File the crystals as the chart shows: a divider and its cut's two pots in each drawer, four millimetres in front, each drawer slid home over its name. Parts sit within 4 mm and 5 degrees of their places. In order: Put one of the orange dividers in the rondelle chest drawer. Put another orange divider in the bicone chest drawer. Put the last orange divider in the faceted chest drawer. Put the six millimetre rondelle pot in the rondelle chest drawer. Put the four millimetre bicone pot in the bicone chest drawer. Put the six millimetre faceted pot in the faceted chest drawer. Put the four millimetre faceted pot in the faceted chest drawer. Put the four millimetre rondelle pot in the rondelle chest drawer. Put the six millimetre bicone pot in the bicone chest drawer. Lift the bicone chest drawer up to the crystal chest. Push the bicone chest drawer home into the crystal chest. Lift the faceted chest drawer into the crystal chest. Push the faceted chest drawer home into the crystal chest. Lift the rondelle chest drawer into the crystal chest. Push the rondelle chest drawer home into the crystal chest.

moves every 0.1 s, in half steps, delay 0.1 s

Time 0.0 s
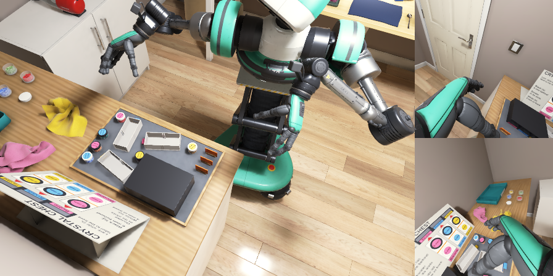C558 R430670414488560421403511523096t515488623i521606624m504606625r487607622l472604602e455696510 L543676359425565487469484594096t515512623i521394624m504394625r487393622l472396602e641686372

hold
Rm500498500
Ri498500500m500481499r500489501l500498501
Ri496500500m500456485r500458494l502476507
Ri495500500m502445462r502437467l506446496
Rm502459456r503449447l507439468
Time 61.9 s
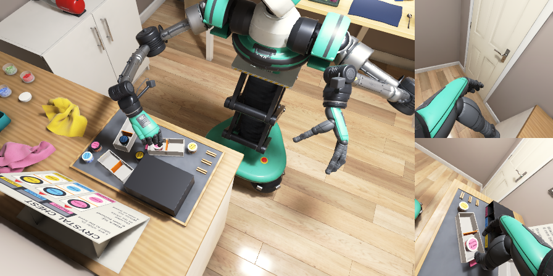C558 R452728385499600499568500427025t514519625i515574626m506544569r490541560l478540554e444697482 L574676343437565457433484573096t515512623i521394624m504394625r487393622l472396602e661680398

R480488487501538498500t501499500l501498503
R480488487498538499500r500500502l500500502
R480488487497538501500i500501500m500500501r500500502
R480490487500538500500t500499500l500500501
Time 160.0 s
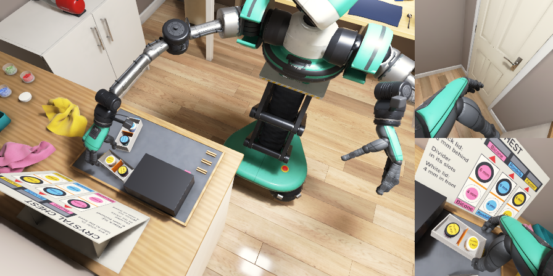C558 R409732371499600500440499420066t515506625i524587625m507587625r490540566l478539559e473674459 L604676328437565457433484573096t515512623i521394624m504394625r487393622l472396602e691681383

R501534503499502502500
R499530502
R499520502
R501508498
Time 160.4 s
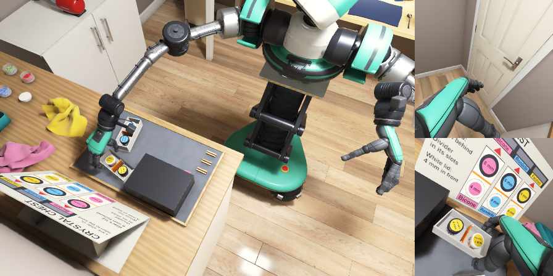C558 R409738372498600500439499420066t515506625i524587625m507587625r490540566l478539559e473676459 L604676328437565457433484573096t515512623i521394624m504394625r487393622l472396602e691681383

hold
hold
Rt500502500i500497500m500497500
Rt500504500i500495500m500495500
Rt500504500
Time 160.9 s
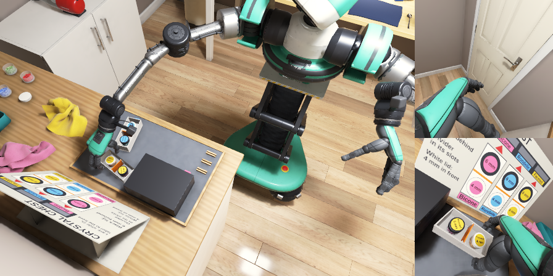C558 R409739371499600500440499420065t515507625i524587625m507587625r490540566l478539559e473677459 L604676328437565457433484573096t515512623i521394624m504394625r487393622l472396602e691681383

Rt500504500i500495500m500495500
Rt500504500i500495500m500495500
Rt500504500i500495500m500495500
Rt500503500i500499500m500499500
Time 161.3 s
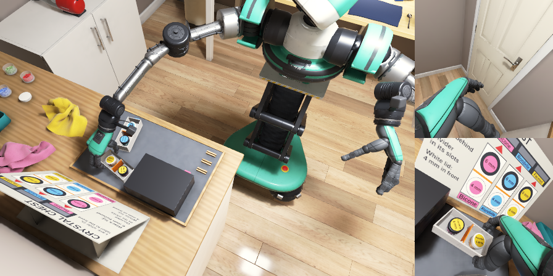C558 R409739372499600500440499420056t515510625i524581626m506581625r490540566l478539559e473677459 L604676328437565457433484573096t515512623i521394624m504394625r487393622l472396602e691681383

Rt500510499i500497499m500497499r500501498l500500498
Rt501517498i499494499m500494499r500500497l501500497
Rt501518498i499492499m500493499r500500497
Rt501518497i499490499m499490498r500500497l501501497
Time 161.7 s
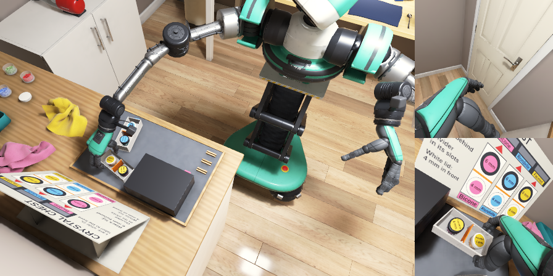C558 R409739372499600500439499420053t515512624i524581625m507581625r490540564l479539557e473677459 L604676328437565457433484573096t515512623i521394624m504394625r487393622l472396602e691681383

R500490500t501518498i499489499r500500497e501488498
R500480500r500500497l500500498
R500460500r500500497l500500498
R501446503
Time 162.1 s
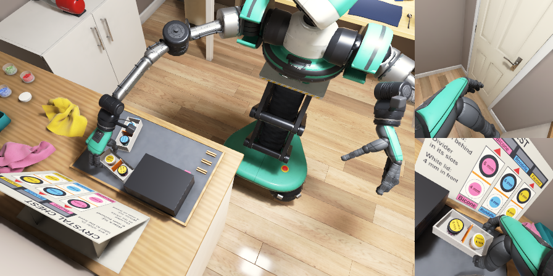C558 R409737371498600500440499420053t515512624i523580625m506580625r490540560l479540555e473675459 L604676328437565457433484573096t515512623i521394624m504394625r487393622l472396602e691681383

R500426500i500491499r500501497l500501498
R503418499
R506416501500504500500
R515418506501508498500r499501499l500501499
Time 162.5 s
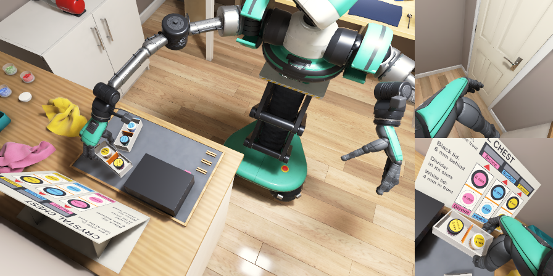C558 R409721372498600500439499421053t515512624i524580625m506580625r490541557l479541552e472670461 L604676328437565457433484573096t515512623i521394624m504394625r487393622l472396602e691681383

R530424516503518499500e496452534
R547436523502528501500
R557458530502536501500r500501499l500500499
R561476530502538501500
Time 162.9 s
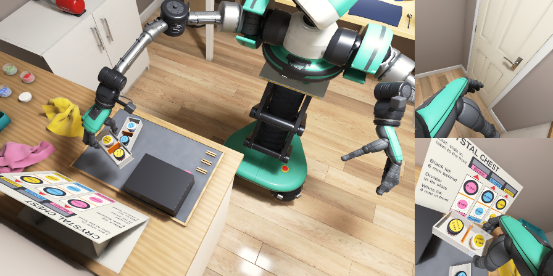C558 R417707375498600500427499431053t515512624i524580625m506580625r490542557l478542552e471661468 L604676328437565457433484573096t515512623i521394624m504394625r487393622l472396602e691681383

R563492531502538501500
R563502531502538501500
R563508531503538499500
R565508532503540499500
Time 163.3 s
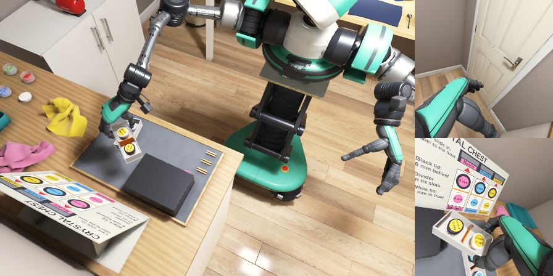C558 R430705382497600501411498454053t515512624i524580625m506580625r490542556l478542551e471657477 L604676328437565457433484573096t515512623i521394624m504394625r487393622l472396602e691681383

R565508530503540499500e503486506
R563508531503538499500
R563506531503538499500
R563508531503540499500
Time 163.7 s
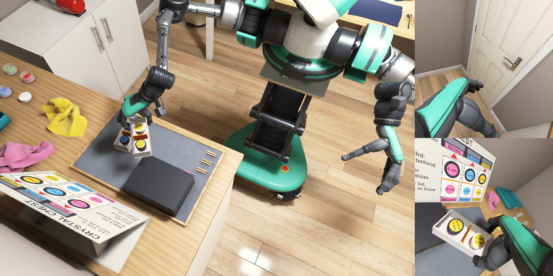C558 R443707389497600503402498481053t515512624i524580625m506580625r490542556l478542551e471655478 L604676328437565457433484573096t515512623i521394624m504394625r487393622l472396602e691680383

R564508529503540499500
R564510529504538497500
R563512531504538497500e506490480
R561518530503538499500
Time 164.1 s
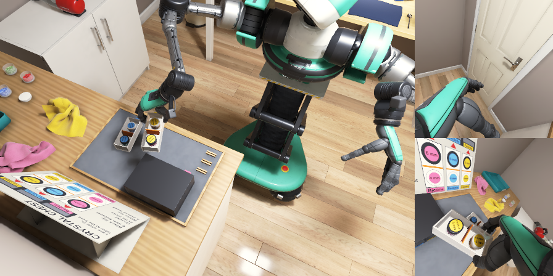C558 R456709395499600504400499510053t515512624i524580625m506580625r490542556l478542551e471654476 L604676328437565457433484573096t515512623i521394624m504394625r487393622l472396602e691680383

R553542519503534499500
R542568511504528497500
R522578501504520497500
R508572493501510498500e503518470
